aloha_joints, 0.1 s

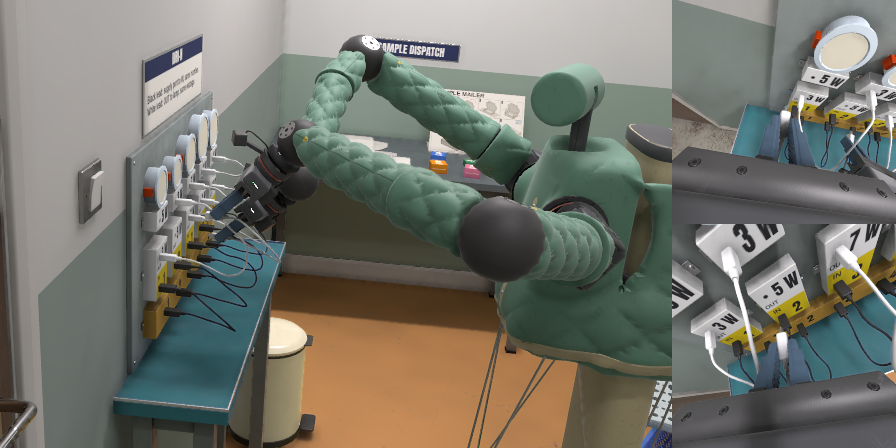R joints 121 11 -117 105 64 -66 -58, 808 142 985, 74 0 -68, -20 -96 -22, 12. L joints 127 61 -113 119 70 -66 -117, 787 312 1099, 71 0 -71, 0 -100 0, 12. Torso joints 523. Base. Camera 524 1734 1591, 3 -94 -33, -100 -6 8
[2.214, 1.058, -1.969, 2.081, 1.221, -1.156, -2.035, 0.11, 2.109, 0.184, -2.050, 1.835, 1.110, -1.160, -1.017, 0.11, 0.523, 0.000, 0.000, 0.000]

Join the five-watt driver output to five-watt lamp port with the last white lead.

[2.202, 1.069, -1.974, 2.084, 1.206, -1.146, -2.036, 0.00, 2.125, 0.159, -2.099, 1.783, 1.124, -1.100, -1.259, 0.00, 0.523, 0.000, 0.000, 0.000]
